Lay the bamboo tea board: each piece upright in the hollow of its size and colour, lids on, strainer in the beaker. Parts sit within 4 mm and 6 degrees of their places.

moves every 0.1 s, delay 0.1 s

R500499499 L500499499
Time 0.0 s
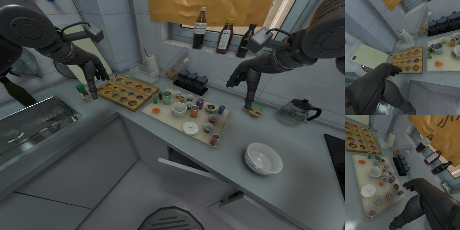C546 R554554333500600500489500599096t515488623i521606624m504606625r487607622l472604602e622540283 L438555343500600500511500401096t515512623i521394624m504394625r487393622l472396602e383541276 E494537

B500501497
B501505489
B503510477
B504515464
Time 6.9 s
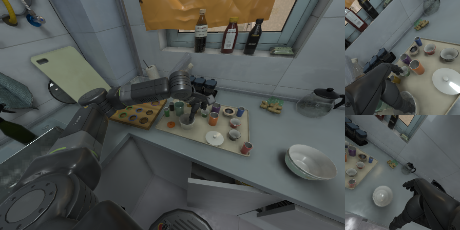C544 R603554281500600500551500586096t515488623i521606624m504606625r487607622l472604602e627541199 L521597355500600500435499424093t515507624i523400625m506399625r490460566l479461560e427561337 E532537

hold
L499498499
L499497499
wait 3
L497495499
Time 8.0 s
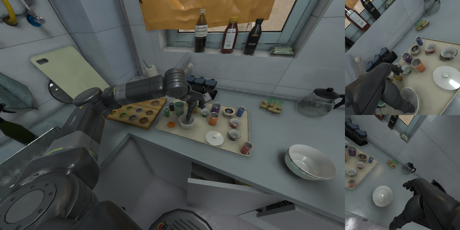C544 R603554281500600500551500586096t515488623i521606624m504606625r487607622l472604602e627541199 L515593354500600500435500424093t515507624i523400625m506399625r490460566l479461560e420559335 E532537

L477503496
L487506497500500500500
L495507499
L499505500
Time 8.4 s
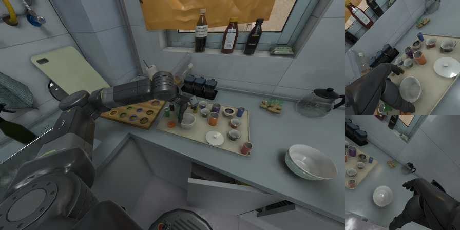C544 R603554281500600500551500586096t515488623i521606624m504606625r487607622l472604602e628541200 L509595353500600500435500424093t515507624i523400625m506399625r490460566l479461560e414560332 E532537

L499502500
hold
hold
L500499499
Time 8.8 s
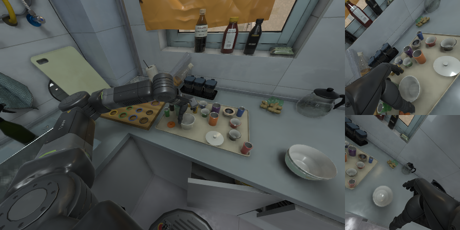C544 R603554281500600500551500586096t515488623i521606624m504606625r487607622l472604602e628541199 L509596353500600500435500424093t515507624i523400625m506399625r490460566l479461560e414560332 E532537

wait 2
L500505499
L500510499
L500514499
L499514499t500497500i501502500m500503500
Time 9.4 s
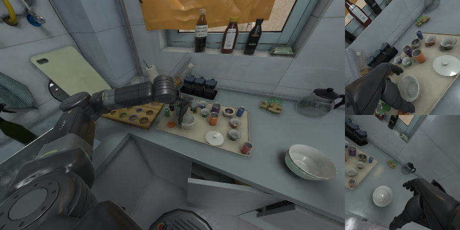C544 R603554281500600500551500586096t515488623i521606624m504606625r487607622l472604602e627541199 L509599353500600500435500424093t515507624i523400625m506399625r490460566l479461560e414562332 E532537

L499512499t500495501m500502500e498501499
L499508499t500490502i500504501m500504500r500499498l500499498
Lt499500500i500501500m500501500r500499500l500499500
Lt500503499r500500501
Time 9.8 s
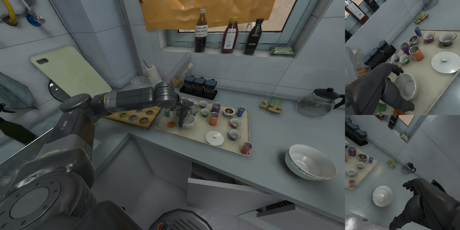C544 R603554281500600500551500586096t515488623i521606624m504606625r487607622l472604602e627541199 L509604353500600500435500424083t515500625i524403626m506402625r490460565l479461559e413562331 E532537

Li500499499l500500501
Lt500497500i500504500m500506500
Lt500490500i500510500m500512500
Lt500488500i500513500m500512500
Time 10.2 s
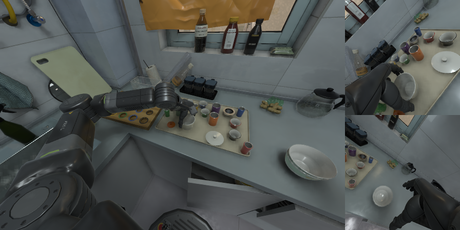C544 R603554281500600500551500586096t515488623i521606624m504606625r487607622l472604602e627541199 L509604353500600500435500424082t515502624i524405625m506406625r490460566l479461560e413562331 E532537

Lt500489500i500511500m500510500
Lt500498500i500499500m500501500
Lt500492501i499500501m500502500r500500498l500500498
Lt501485500i499504500m500505499r500500497l501500497
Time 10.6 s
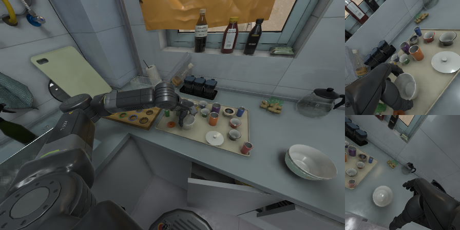C544 R603554281500600500551500586096t515488623i521606624m504606625r487607622l472604602e627541199 L509604353500600500435500424071t515497624i524411626m506411626r490460566l478461559e413562331 E532537

Li499506500r500500497
L500497499t500486500i500508500m500508499r500500497l501499497
L500494499m500509499r500500497
L500488499r500500497l500500498
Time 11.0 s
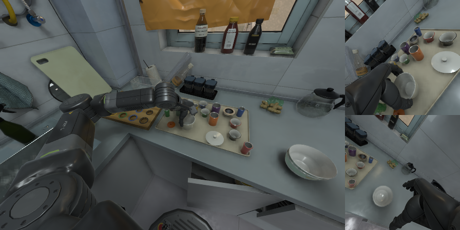C544 R603554281500600500551500586096t515488623i521606624m504606625r487607622l472604602e627541199 L509603353500600500435500424068t515495624i524411626m506411625r490460562l479460556e413562331 E532537

L499482499i499508500r500500497l500500498
L499480499
L500484499r500499497l500499498
L500490500
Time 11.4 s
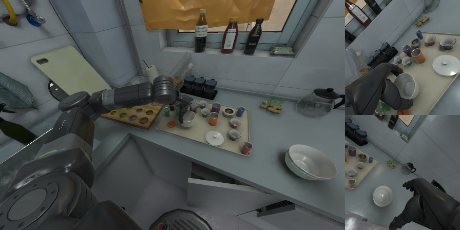C544 R603554281500600500551500586096t515488623i521606624m504606625r487607622l472604602e628541199 L509597353500600500435500424068t515495624i524412625m506412625r490460558l479459553e414560332 E532537

hold
Lr500499499l500499498
hold
hold
L499492499r499499499
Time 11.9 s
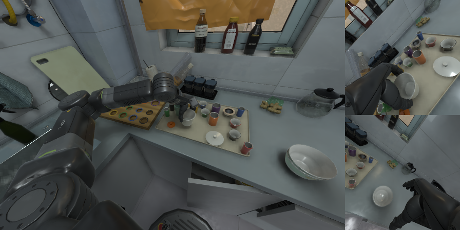C544 R603554281500600500551500586096t515488623i521606624m504606625r487607622l472604602e627541199 L509596353500600500435500424068t515495624i524412625m506412625r490458556l478458551e414560332 E532537

L497484500
L491473505500499500500
L482467511500498500500
L470468518500496500500
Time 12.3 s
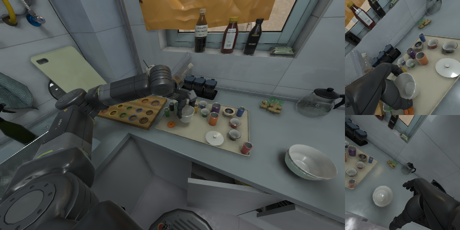C544 R603554281500600500551500586096t515488623i521606624m504606625r487607622l472604602e627541199 L505587355500600500436500423068t515495624i524412625m506412625r490458556l478458551e412556331 E532537

L460476524500494500500
L454487529500492500500
L452493531500492500500
L451499531500491500500
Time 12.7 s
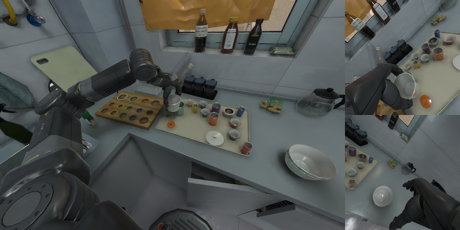C544 R603554281500600500551500586096t515488623i521606624m504606625r487607622l472604602e628541199 L488581367500600500444500417068t515495624i524412625m506412625r490458556l478458551e401554324 E532537

L451502531501491500500
L452503530501490501500
L452503530500490501500
L453503530500490500500
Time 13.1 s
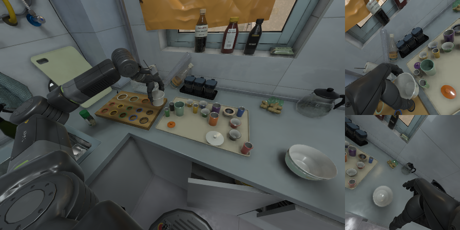C544 R603554281500600500551500586096t515488623i521606624m504606625r487607622l472604602e628541199 L468582380500600500456500410068t515495624i524412625m506412625r490458556l478458551e392554317 E532537

L452502530501490500500
L452502530501489500500
L452502530501489500500
L452503530500490500500
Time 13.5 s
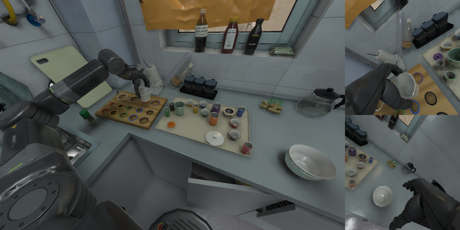C544 R603554281500600500551500586096t515488623i521606624m504606625r487607622l472604602e628541199 L448584392500600500470501405068t515495624i524412625m506412625r490458556l478458551e388554312 E532537

L452503530500490501500
L453503530501490501500
L452503530501490501500e502499503
L453504529501491500500e505498507
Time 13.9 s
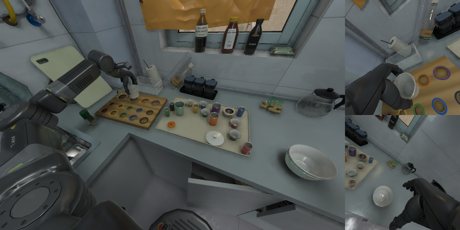C544 R603554281500600500551500586096t515488623i521606624m504606625r487607622l472604602e628541199 L427586405500600500484500401068t515495624i524412625m506412625r490458556l478458551e389554312 E532537

L453504530501492500500e508499509
L454507530501492500500
L456509528501493501500
L465513523501494501500
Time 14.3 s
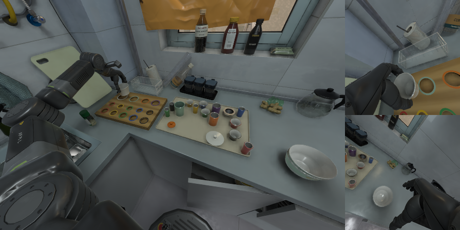C544 R603554281500600500551500586096t515488623i521606624m504606625r487607622l472604602e628541199 L408590418500600500495500400068t515495624i524412625m506412625r490458556l478458551e393554317 E532537

L475514516500496501500
L486512509
L496509502501499500500
L501505499
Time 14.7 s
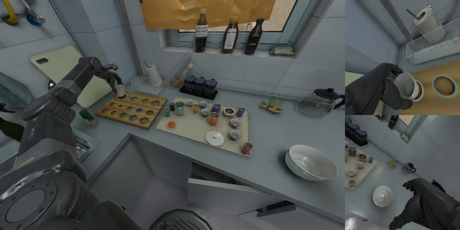C544 R603554281500600500551500586096t515488623i521606624m504606625r487607622l472604602e628541199 L400595422500600500499500400068t515495624i524412625m506412625r490458556l478458551e397556320 E532537

L500503498
hold
hold
hold
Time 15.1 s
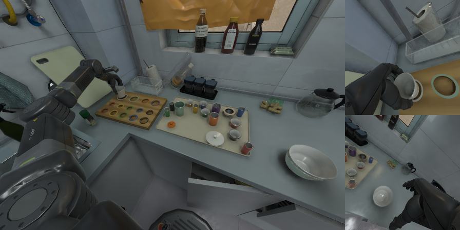C544 R603554281500600500551500586096t515488623i521606624m504606625r487607622l472604602e628541199 L400597422500600501499501400068t515495624i524412625m506412625r490458556l478458551e397556320 E532537

hold
hold
L502497498
hold
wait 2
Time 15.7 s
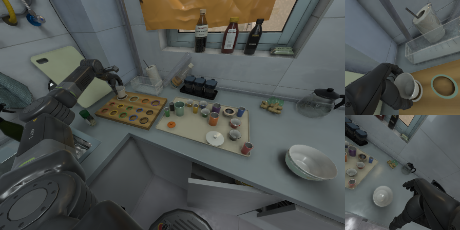C544 R603554281500600500551500586096t515488623i521606624m504606625r487607622l472604602e628541199 L401597422500600501499501400068t515495624i524412625m506412625r490458556l478458551e396556320 E532537

L501501498
L501503498
L501502498
hold
hold
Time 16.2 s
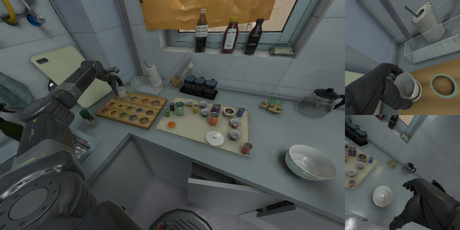C544 R603554281500600500551500586096t515488623i521606624m504606625r487607622l472604602e628541199 L401598422500600501499501400068t515495624i524412625m506412625r490458556l478458551e396556320 E532537

hold
L500499499
L500500499
L500503499
L500505498
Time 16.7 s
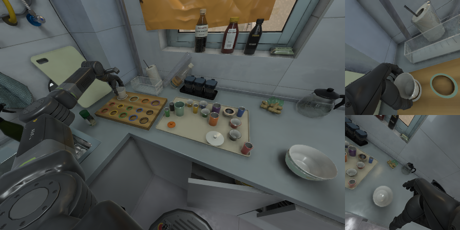C544 R603554281500600500551500586096t515488623i521606624m504606625r487607622l472604602e628541199 L401599422500600501499501400068t515495624i524412625m506412625r490458556l478458551e396557320 E532537

L500506498
L500504499t500489500i499505500m501506499r500499500
L501502499t500496500i500502500m500502500r500499500
Lt500501500i500499500m500499500r500501500
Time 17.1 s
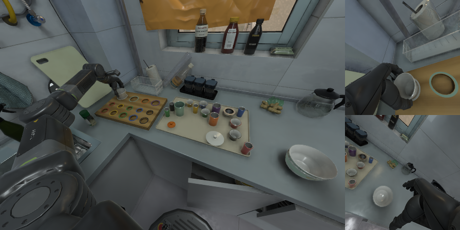C544 R603554281500600500551500586096t515488623i521606624m504606625r487607622l472604602e628541199 L401602422500600501499501400069t515495624i524412625m506411625r490457556l478458551e396557320 E532537

Lt500501500i500499500m500499500r500501500
L500499499t500502500i500498500m500498500
Lt500502500i500498500m500498500
Lt500505500i500494500m500494500r500500501l500501501
Lt500510500i500493501m500490500r500502503
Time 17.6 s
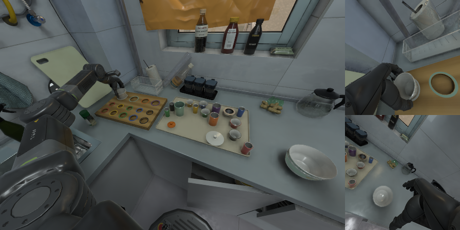C544 R603554281500600500551500586096t515488623i521606624m504606625r487607622l472604602e628541199 L401602422500600501499501400075t515498624i524409625m506409625r490458556l478458551e396557320 E532537

Li500493500r500501506l501502505
Li500495500r500501504l501501504
Ll501501506
L500495499r500500502
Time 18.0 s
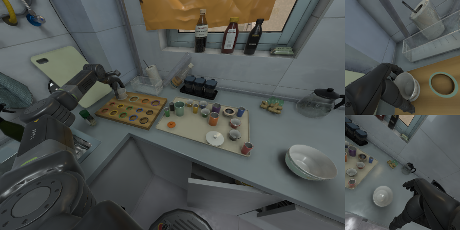C544 R603554281500600500551500586096t515488623i521606624m504606625r487607622l472604602e628541199 L401602422500600501499501400094t515508624i524399626m506399625r490460561l479460555e396557320 E532537

L500489498r500500502l500501503
L503483497r500500502
L507478495500501500500m501499500r500500502l500500501
L518478491500502500500t500495500i500504500m501505500r500500503
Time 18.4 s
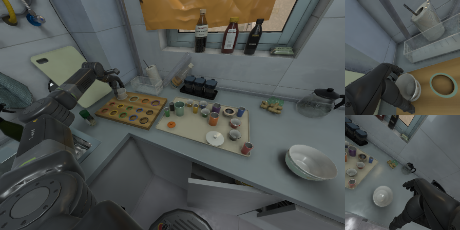C544 R603554281500600500551500586096t515488623i521606624m504606625r487607622l472604602e628541199 L402598422500600501499501400094t515508624i524399626m506399625r490460564l478461559e396556319 E532537

L531481485500503500500t500489500i500510500m500511500
L542486479500504500500t500489500i500510499m500511500
L548488476500506500500t500499500i500499500m500501500
L550490475500507500500t500493500i500502500m500504500r500500498l501500499
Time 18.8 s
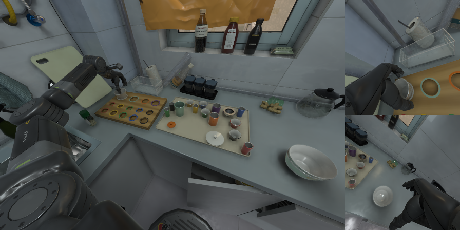C544 R603554281500600500551500586096t515488623i521606624m504606625r487607622l472604602e628541199 L415591416500600501494501400073t515497625i524409626m506410625r490460566l478461559e392555316 E532537

L550492476499507500500t500499500i500500499m500501500r500499500l501500500e498497498
L550494476499506500500t500494500i500504500m500504500r500500499l500500499e500496500
L551494476499507500500t501490500i500506500m500506499r500500497l500500498
L551494475500507500500t501500500i500502500m500501500r500500501l500500501
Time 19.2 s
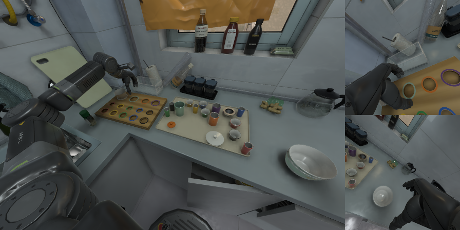C544 R603554281500600500551500586096t515488623i521606624m504606625r487607622l472604602e628541199 L436588406499600501485501401068t515493625i524410626m506412625r490460565l479461559e392554316 E532537

L551495475500507499500t500504500m500498500
L551495475499508499500r500500502
L551495475499508500500
L550496476500507500500
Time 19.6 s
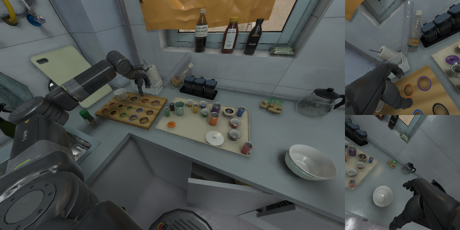C544 R603554281500600500551500586096t515488623i521606624m504606625r487607622l472604602e628541200 L457587397500600500474500403068t515494625i524411625m506412625r490460566l479461560e396555320 E532537

L551497475500507500500
L551497475500507500500e519500515
L551497476500507500500e523499517
L551499476500506500500e525500517
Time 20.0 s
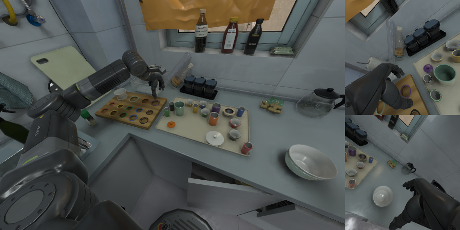C544 R603554281500600500551500586096t515488623i521606624m504606625r487607622l472604602e628541199 L478586387500600501465500406069t515495625i524411625m506411625r490460566l479461560e404555326 E532537

L548503476499506500500
L542505479499505499500
L532510484
L519511490500502500500
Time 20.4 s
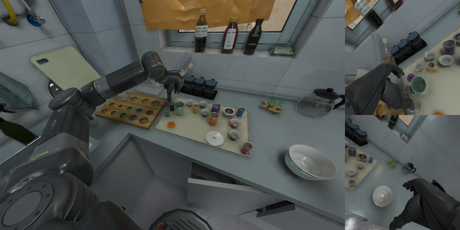C544 R603554281500600500551500586096t515488623i521606624m504606625r487607622l472604602e627541199 L497588378500600500458500409069t515495625i524411625m506411625r490460566l479461560e414557332 E532537

L508510495
L501507498
L499505499
hold
